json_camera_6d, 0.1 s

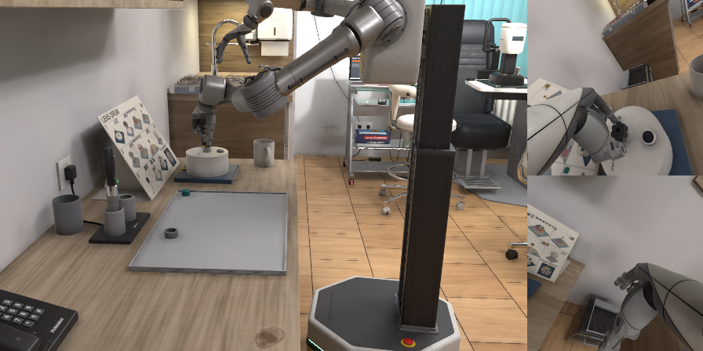R -119 -456 2110, -1 95 30, -96 -9 25, 104, tips 9 -10 133, 25 112 135, 7 113 135, -11 113 131. L -203 -122 1878, -1 95 32, 46 28 -84, 24, tips 14 -23 134, 17 -79 136, 7 -47 79, -11 -43 71. Base. Camera 574, 1 -95 -30
{"right": {"position": [-0.119, -0.456, 2.110], "rotation": [-0.268, 0.284, -0.920, -0.963, -0.088, 0.253], "gripper": 0.104, "thumb": [0.009, -0.010, 0.133], "index": [0.025, 0.112, 0.135], "middle": [0.007, 0.113, 0.135], "ring": [-0.011, 0.113, 0.131]}, "left": {"position": [-0.203, -0.122, 1.878], "rotation": [0.888, -0.141, 0.437, 0.459, 0.284, -0.841], "gripper": 0.024, "thumb": [0.014, -0.023, 0.134], "index": [0.017, -0.079, 0.136], "middle": [0.007, -0.047, 0.079], "ring": [-0.011, -0.043, 0.071]}, "base": [0.000, 0.000, 0.000]}

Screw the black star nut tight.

{"right": {"position": [-0.119, -0.456, 2.110], "rotation": [-0.268, 0.286, -0.920, -0.963, -0.088, 0.253], "gripper": 0.104, "thumb": [0.009, -0.010, 0.133], "index": [0.025, 0.112, 0.135], "middle": [0.007, 0.113, 0.135], "ring": [-0.011, 0.113, 0.131]}, "left": {"position": [-0.202, -0.122, 1.880], "rotation": [0.565, -0.246, 0.788, 0.825, 0.199, -0.529], "gripper": 0.024, "thumb": [0.014, -0.023, 0.134], "index": [0.017, -0.078, 0.136], "middle": [0.007, -0.047, 0.080], "ring": [-0.011, -0.043, 0.071]}, "base": [0.000, 0.000, 0.000]}
